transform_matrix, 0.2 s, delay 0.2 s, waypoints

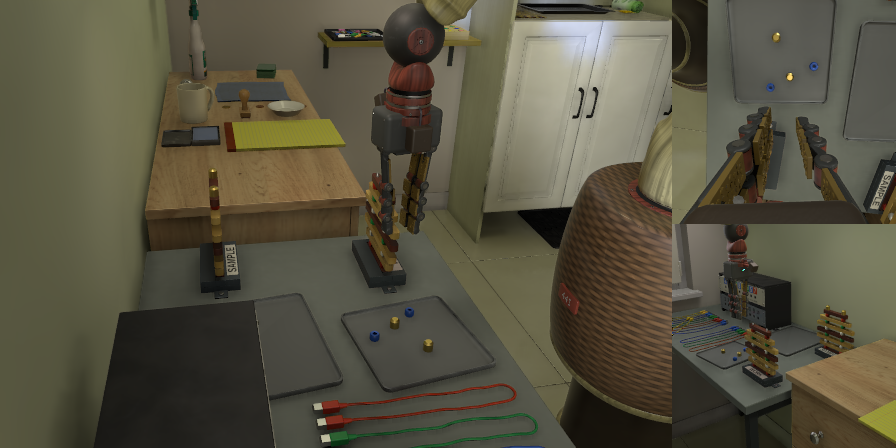R 510 -18 966, -1 -1 -100, 97 26 -1, 26. Base. Camera 735 781 1384, -14 -88 -46, -99 14 3
matrix: -0.258 0.966 -0.010 0.510 0.966 0.258 -0.010 -0.018 -0.007 -0.012 -1.000 0.966; gripper: 0.026
base: 0.000 0.000 0.000

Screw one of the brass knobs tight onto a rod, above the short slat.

matrix: -0.325 0.946 -0.004 0.511 0.946 0.325 -0.006 0.008 -0.004 -0.005 -1.000 0.916
